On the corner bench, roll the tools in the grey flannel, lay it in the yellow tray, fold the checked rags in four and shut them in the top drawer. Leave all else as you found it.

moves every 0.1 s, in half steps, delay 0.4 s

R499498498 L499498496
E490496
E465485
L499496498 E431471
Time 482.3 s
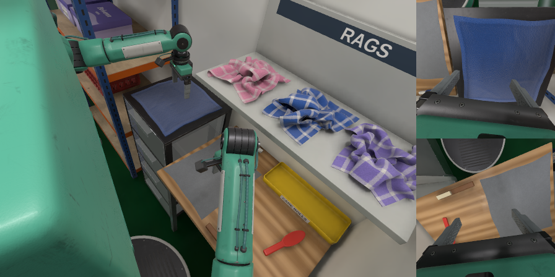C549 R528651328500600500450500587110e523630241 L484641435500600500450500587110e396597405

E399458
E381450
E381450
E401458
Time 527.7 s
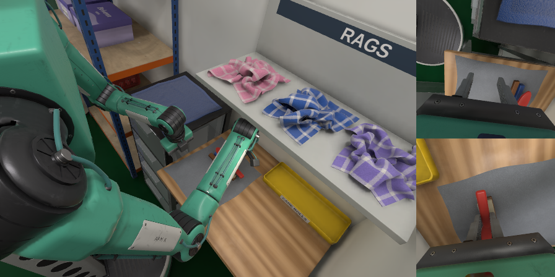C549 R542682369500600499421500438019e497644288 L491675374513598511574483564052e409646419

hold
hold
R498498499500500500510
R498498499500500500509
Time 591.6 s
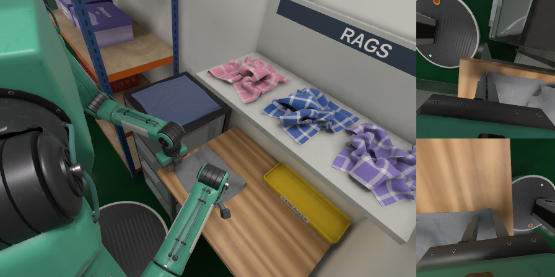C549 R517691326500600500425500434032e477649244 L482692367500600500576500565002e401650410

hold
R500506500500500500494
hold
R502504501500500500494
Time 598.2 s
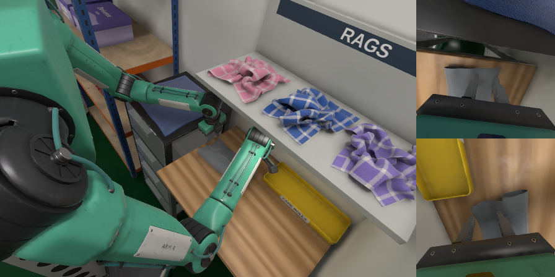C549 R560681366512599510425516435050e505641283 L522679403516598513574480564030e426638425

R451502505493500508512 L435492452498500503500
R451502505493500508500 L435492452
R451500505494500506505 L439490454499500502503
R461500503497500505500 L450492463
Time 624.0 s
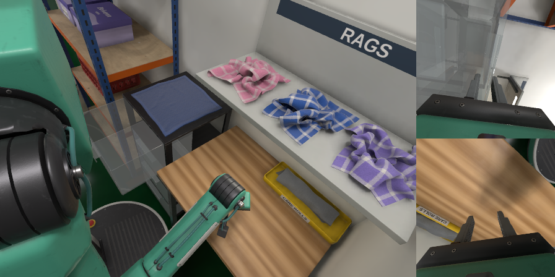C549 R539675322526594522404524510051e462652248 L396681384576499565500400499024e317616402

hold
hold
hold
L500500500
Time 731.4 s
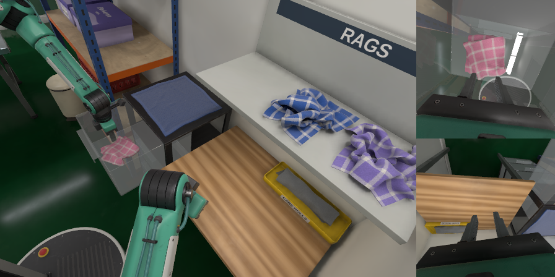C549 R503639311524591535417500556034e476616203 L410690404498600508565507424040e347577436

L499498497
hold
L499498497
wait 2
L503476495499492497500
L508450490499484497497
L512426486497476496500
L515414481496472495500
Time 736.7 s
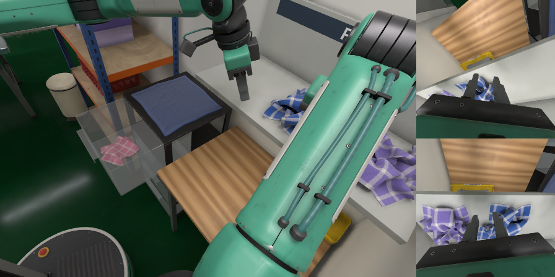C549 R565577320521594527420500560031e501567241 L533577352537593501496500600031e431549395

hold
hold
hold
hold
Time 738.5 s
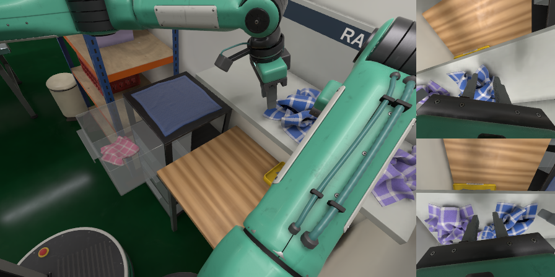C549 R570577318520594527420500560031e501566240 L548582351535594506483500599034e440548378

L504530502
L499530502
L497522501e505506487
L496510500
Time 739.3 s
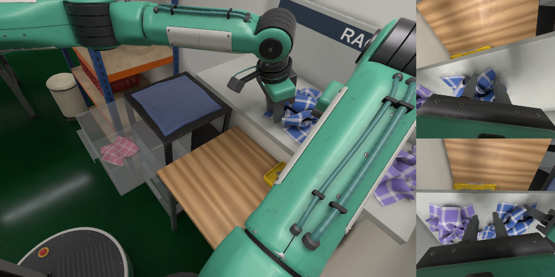C549 R570577317521594527420500560031e501566240 L553591350534594508478500598034e444551368

hold
hold
hold
hold
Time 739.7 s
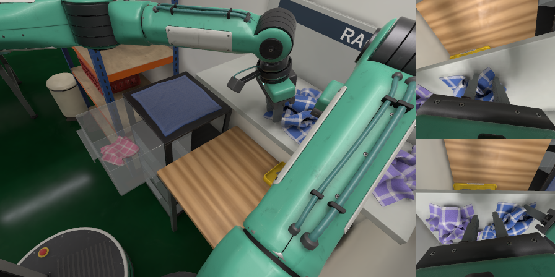C549 R569577317521594527420500560031e501566240 L553591350533594508478499598032e444550367

L497506501499500502493
hold
hold
L495504502498500499497
hold
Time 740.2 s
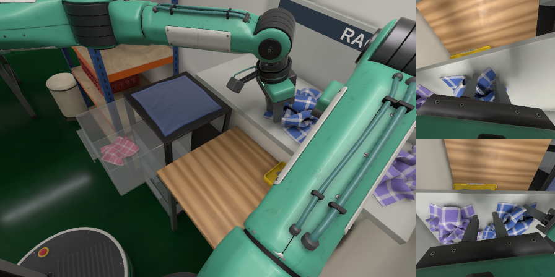C549 R570577317521594527420500560031e501566240 L553591350534594508478500598033e444551368

hold
L496506500500500500496
hold
L496506500499500502497
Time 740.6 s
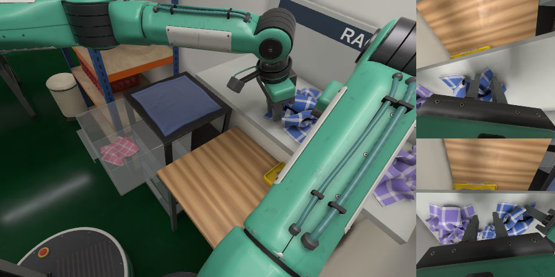C549 R570577317521594527420500560031e501566240 L553591350534594508478500598024e444550368

hold
L496506500500500500495
hold
L496504500497500501495
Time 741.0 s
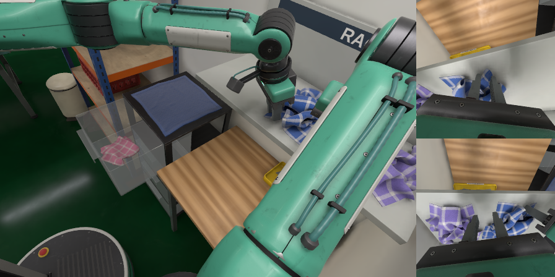C549 R569577317521594527420500560031e501566240 L553591350534594508478499598017e444550368

hold
L496506498500500500497
L496506498500500500500
hold
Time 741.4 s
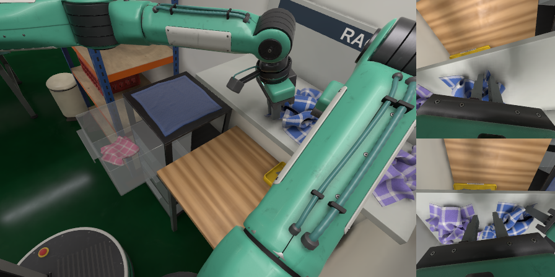C549 R570577317521594527420500560031e501566240 L553591350534594508478499598005e444550368

L496506500
hold
L496506500500500500504
hold
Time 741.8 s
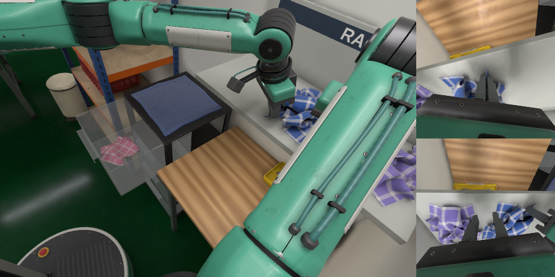C549 R569577317521594527420500560031e501566240 L553591350534594508478499598002e444550368

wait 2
L493496501
L487486502
L480480507
R494498503 L471476511
R491502513 L465480518
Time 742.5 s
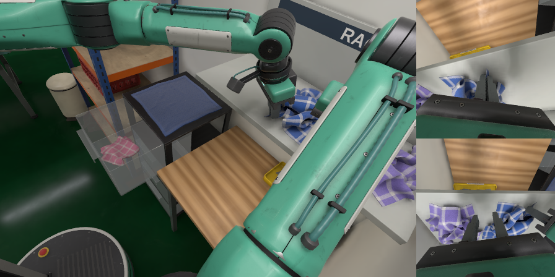C549 R570577317521594527420500560031e501566240 L553591350534594508478499598003e444550368

R487508525 L462486523
R485514535 L464492524
R483520543e494498531 L464492524
R481522547 L462492523
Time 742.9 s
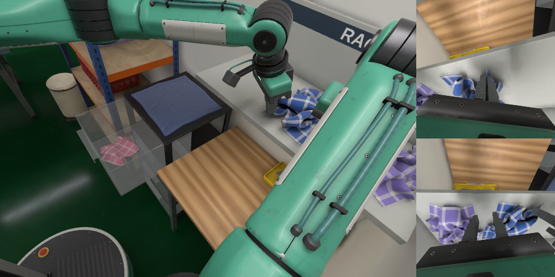C549 R570577318521594527420500560031e501566240 L550587352534594508478499598003e443550373

R483520543 L462490523
R485516535 L470494518
R488510526 L480494512
L488498505
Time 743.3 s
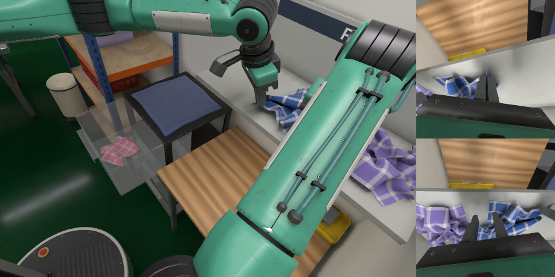C549 R567581325520594527420500560031e500566244 L543586356534594508478499598003e438550383

hold
R496498498
hold
hold
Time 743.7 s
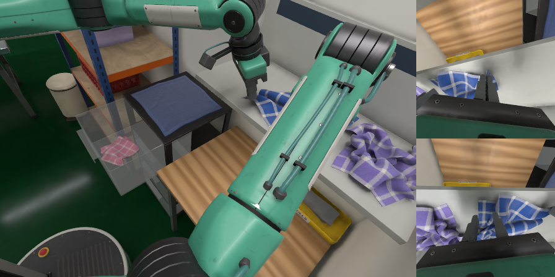C549 R565584332521594527420500560031e499567249 L538585360534594508478500598003e434551390

hold
hold
hold
hold
R494502494499508502500 L487496507
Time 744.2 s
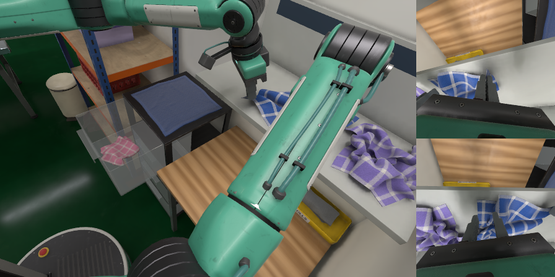C549 R565584332521594527420500560031e499567249 L538585360533594508478499598003e434551390

R493508492496516503500 L479496514
R495514497 L474496518
R496516503500504500500 L476496514
R498520504 L484496509
R499522502
R497520501
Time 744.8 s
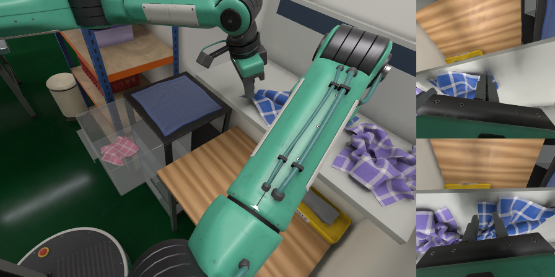C549 R565585331521594525424500564031e499568249 L536585361534594508478499598003e433551393

R496518500
hold
R496502500
hold
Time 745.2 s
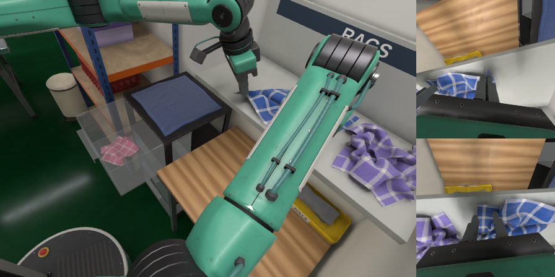C549 R565590332521594525425500566031e498570249 L533584363534594508478500598003e431551396

hold
R497500501500500500495
hold
R498500499500500500497
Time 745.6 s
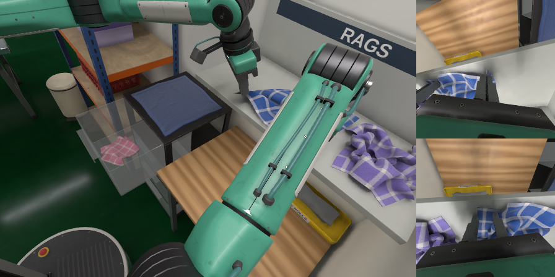C549 R565592332522594525425500566031e498572249 L533584363533594508478499598003e431551396

hold
R496500498500500500496
hold
hold
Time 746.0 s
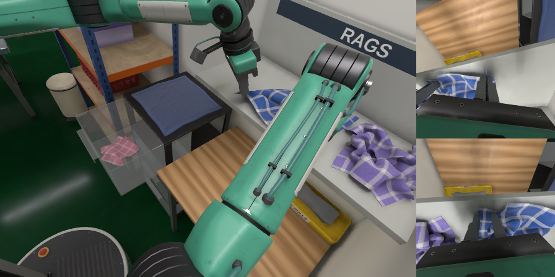C549 R565592332522594525425500566023e498572249 L533584363533594508478499598003e431551396

R498500499500500500493
hold
hold
R496502500500500500496
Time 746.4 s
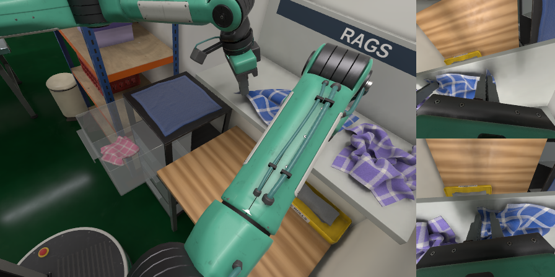C549 R565592332522594525425500566019e498572249 L533584363533594508478499598003e431551396

hold
R496500498500500500497
hold
hold
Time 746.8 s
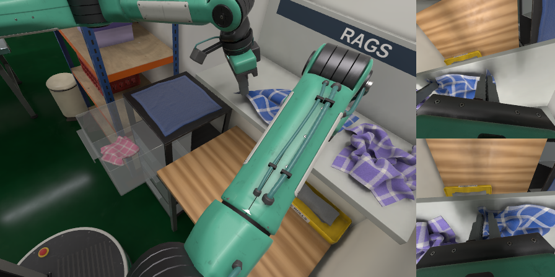C549 R565592332522594525425500566006e498572249 L533584363533594508478499598003e431551396

R497502501
R497502501499500502497
hold
hold
R495490497501498498504 L490492501
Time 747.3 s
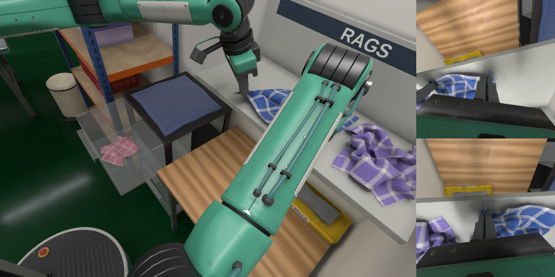C549 R565592332522594525425500566003e498572249 L533584363533594508478499598003e431551396

R492478498 L482486504
R487464495504496497500 L471486507499498497500
R480458498505494496500 L462490507
R472464496505494496500 L457494508500498496500e476504532
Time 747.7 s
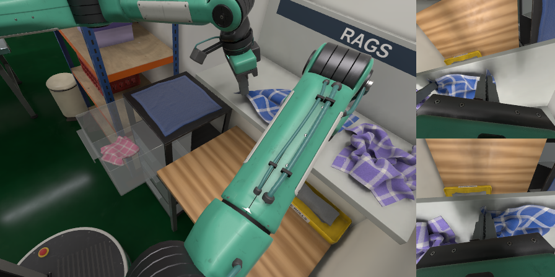C549 R564592332521595525425500566002e498572250 L533584363533594508478499598003e431551396

R464474499504494497500 L458494509500500496500e473502533
R459484500504492497500 L460496510500500496500e474504531
R453494502504490497500 L460498510502498496500e473506529
R451496503504490497500 L460498510503498495500
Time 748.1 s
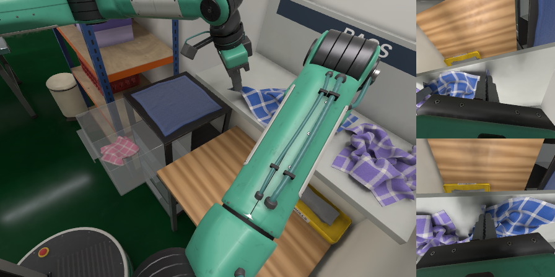C549 R562586332523593528422500563002e499571247 L527582365535593508477500597003e427551400

R450494500505490498500 L458496509500498496500
R449492502506490497500 L458494509500498496500
R447496501505490496500e498516483 L458496509500498496500
R449496502504490497500 L458496509503498495500
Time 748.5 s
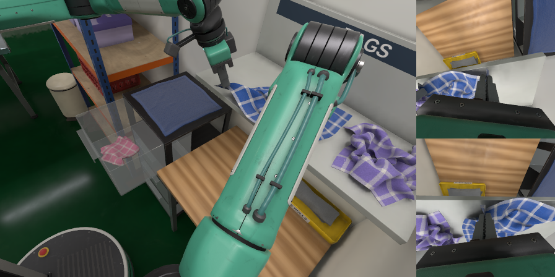C549 R554583332523592532419500559002e499574243 L519582367538592510476500597003e421552408

R452496501504492497500 L461498508
R461496501504494497500 L468498508501500498500
R472496501503494499500 L478498506499500497500
R485498499 L487498502
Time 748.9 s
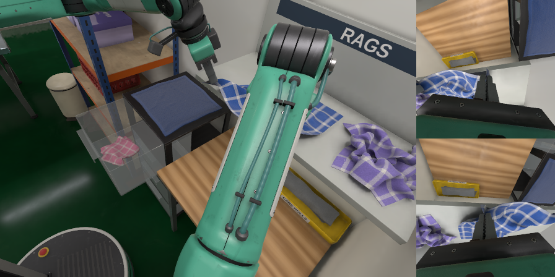C549 R543582332523590536415501553002e498579239 L511581369542590511475500597003e414553414

hold
hold
hold
hold
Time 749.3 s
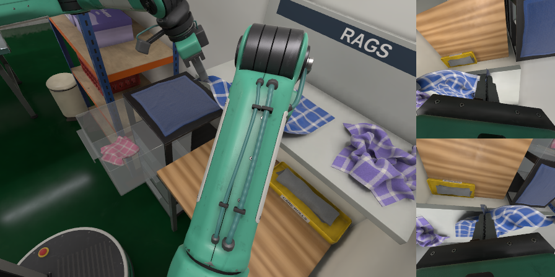C549 R536582333522589540413500549002e498582237 L506581371544589511475500597003e409554418

hold
R498498499
R499498497 L497498496
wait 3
R486504492 L487502495
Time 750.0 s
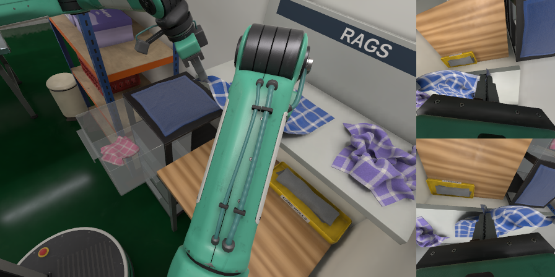C549 R536582333522589540413500549002e498582236 L506581371544589511475500597003e409554419

R474510488500498500500 L474508490
R463514480 L461514483500498500500
R456516476500496500500 L454516480
R454520475 L452520476501498503500
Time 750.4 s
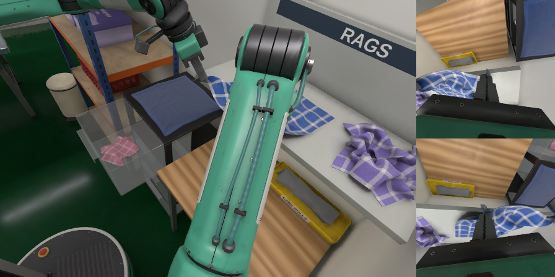C549 R537582333522589540413500549002e498582236 L506581370544589511475500597003e409554418

R456524476500496500500 L453524477
R457526479 L455526478498498504500e490512506
R460528478496498503500 L457528479498500504500e490508506
R461530476 L460530478498500504500
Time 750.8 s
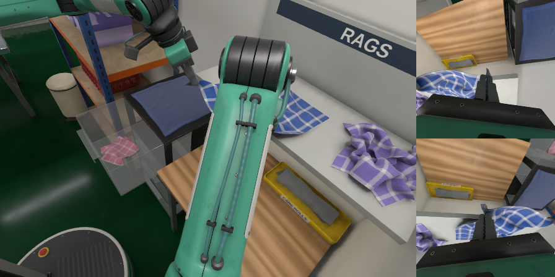C549 R530585329522589540412500547002e497586232 L499584368544589512474500597003e406556420

R462534477494498503500 L461534479499500506500
R465536476494500503500 L464536478499500506500
R467538477494500503500 L465538476499500506500
R467540477494500503500 L465540476497500505500
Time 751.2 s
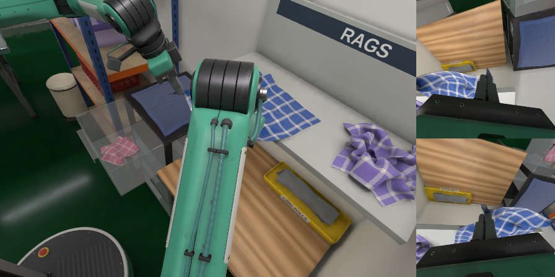C549 R523589325521589540411500546002e495592226 L491589364542590512473500596003e403558422

R467540477494500503500 L465540476497500505500
R467540477494500503500 L466540479499500506500
R469538478494500503500 L466538479499500506500
R474530481494500503500 L471530482499500506500
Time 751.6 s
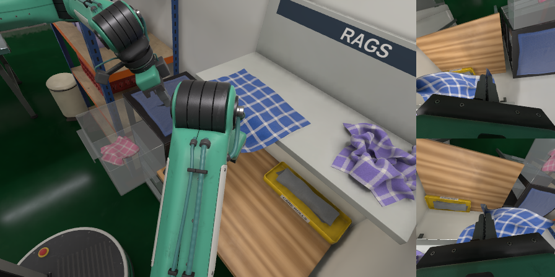C549 R515598320519591536411500546002e493597222 L483597359538592511473500596003e402562423

R480520487 L480520487
L490510492499500502500
R495502497
R498498499
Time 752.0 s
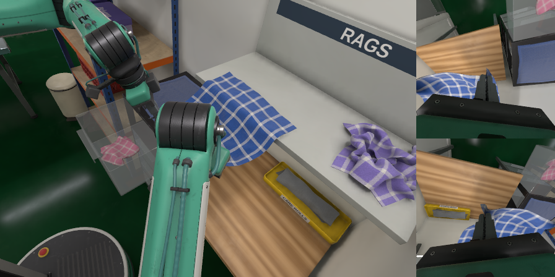C549 R508607315517593532411500546002e490601217 L476606354534593510473500596003e402566423

hold
hold
hold
hold
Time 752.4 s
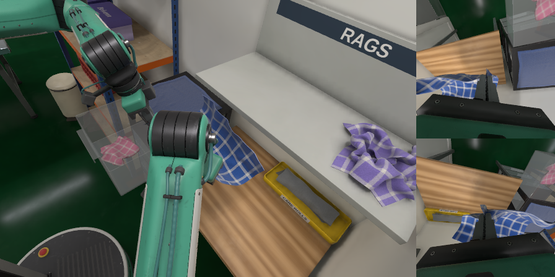C549 R506609314516594531411500546002e489602216 L474609353533594509473500596003e402568422

hold
hold
hold
hold
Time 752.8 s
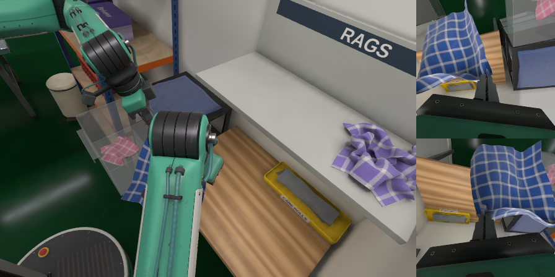C549 R506610314516594531411500546002e489602216 L474609353533594509473500596003e402568422

hold
hold
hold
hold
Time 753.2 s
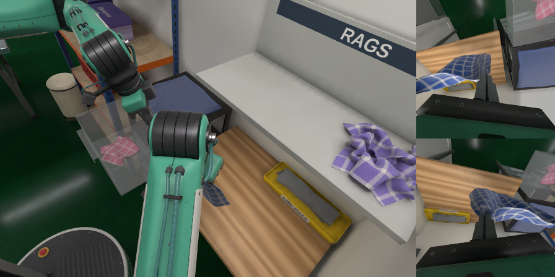C549 R506609314516594531411500546002e489602216 L474609353533594509473500596003e402568422

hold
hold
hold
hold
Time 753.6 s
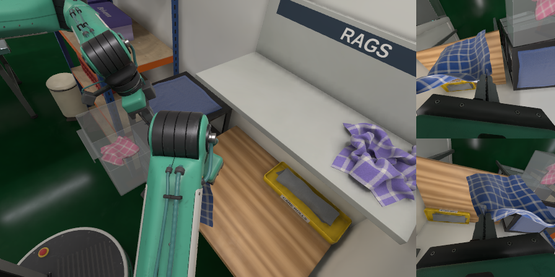C549 R506609314516594531411500546002e489602216 L474609353533594509473500596003e402568422

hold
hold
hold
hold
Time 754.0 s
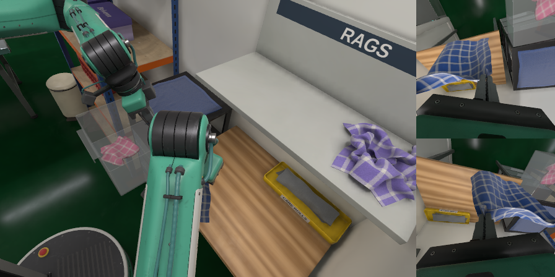C549 R506609314516594531411500546002e489602216 L474609353533594509473500596003e402568422

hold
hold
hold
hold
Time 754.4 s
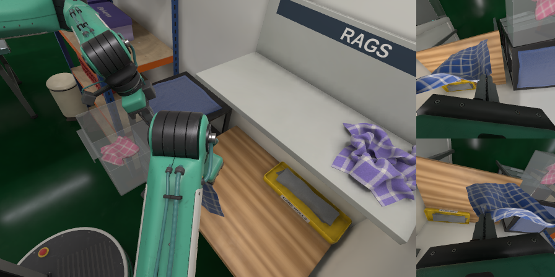C549 R506609314516594531411500546002e489602216 L474609353533594509473500596003e402568422

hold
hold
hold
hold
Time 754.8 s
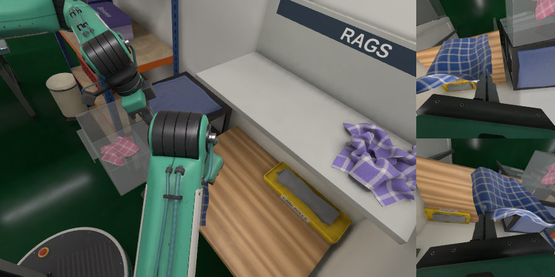C549 R506609314516594531411500546002e489602216 L474609353533594509473500596003e402568422

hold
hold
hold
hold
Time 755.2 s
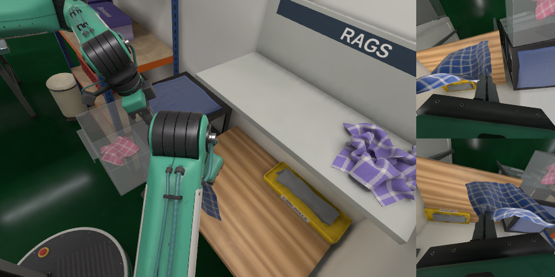C549 R506609314516594531411500546002e489602216 L474609353533594509473500596003e402568422

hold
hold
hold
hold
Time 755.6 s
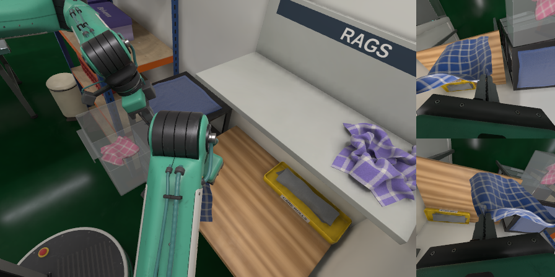C549 R506609314516594531411500546002e489602216 L474609353533594509473500596003e402568422

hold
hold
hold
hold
